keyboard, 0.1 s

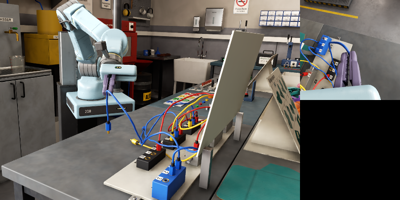R -113 163 740, 0 63 -78, -100 0 1, 4. Camera 393, 1 24 97, 100 -4 0

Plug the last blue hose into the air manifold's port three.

> a10 f8 w10 i5 q2 x4
